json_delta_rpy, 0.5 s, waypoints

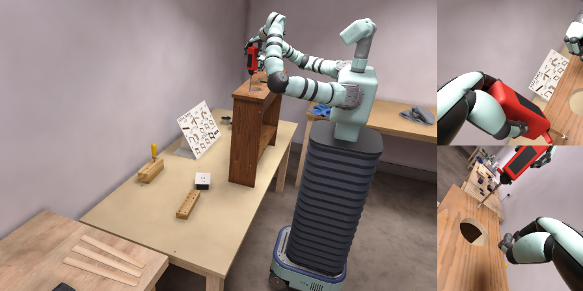R 488 -62 1347, 13 24 -96, 45 85 28, 0, tips 29 54 86, 17 35 54, 5 34 53. L 476 128 1471, 10 -5 -99, -92 37 -11, 36, tips 11 -14 105, 18 -63 105, 3 -63 105. Base. Camera 92 1596 1787, 30 -83 -47, -93 -36 4

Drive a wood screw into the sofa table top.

{"right": {"position": {"x": -0.3, "y": -0.7, "z": 0.1}, "rotation": {"roll": -0.2, "pitch": 0.1, "yaw": -0.1}, "thumb": {"thumb_x": 0.0, "thumb_y": -0.4, "thumb_z": 0.5}, "index": {"index_x": 0.0, "index_y": -0.2, "index_z": 1.0}, "middle": {"middle_x": 0.0, "middle_y": -0.4, "middle_z": 0.4}}, "left": {"position": {"x": -0.8, "y": -0.8, "z": -5.4}, "rotation": {"roll": -0.5, "pitch": 0.2, "yaw": 0.0}, "grip": 0.27, "thumb": {"thumb_x": 2.2, "thumb_y": -28.7, "thumb_z": -7.9}, "index": {"index_x": -0.2, "index_y": 12.1, "index_z": -2.7}, "middle": {"middle_x": 0.5, "middle_y": 11.9, "middle_z": -3.4}}, "base": {"forward": 0.0, "left": -0.2, "turn_left": 0.0}}
